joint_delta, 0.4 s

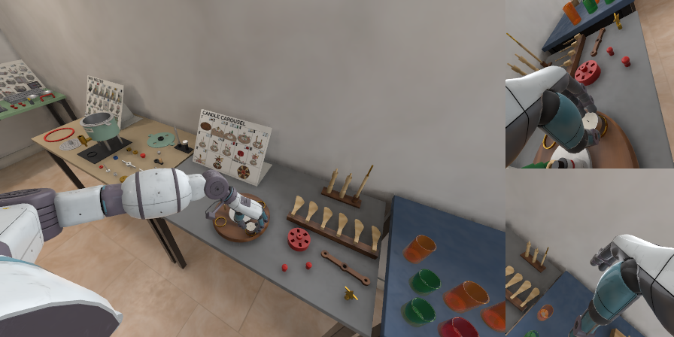R joints 1 113 15 120 91 -56 42, 560 -410 1332, 0 0 -100, 100 0 0, 119, tips 21 -14 152, 30 130 154, 6 130 155. L joints 48 56 -68 106 81 -44 -38, 536 175 841, 4 -1 -100, -27 96 -2, 29, tips 21 -33 153, 33 -82 154, 9 -83 154. Torso joints 569. Base. Head 18 42. Camera 106 26 1555, 71 23 -67, 31 -95 0

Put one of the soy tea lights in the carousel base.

Rt500500500 L492493498485503507487485t502474492i498513496m500512496 B500500500
